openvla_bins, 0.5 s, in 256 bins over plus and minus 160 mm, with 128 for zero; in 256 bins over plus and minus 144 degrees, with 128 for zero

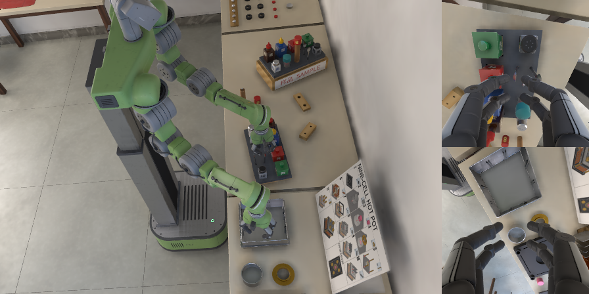R 135 293 1471, 11 56 82, 92 25 -30, 40, tips 19 -28 146, 18 28 147, -18 28 146, -18 -28 146. L 186 8 1793, 15 52 84, -98 21 4, 17, tips 18 17 147, 18 -17 147, -18 -16 147, -18 16 146. Base. Camera 1612, -11 -57 -82

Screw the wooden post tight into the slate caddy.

128 128 128 128 128 128 81 128 128 128 128 128 128 128 128 128 128 128 128 126 116 111 128 128 128 76 128 136 128 128 120 128 128 120 128 128 137 128 128 128 128
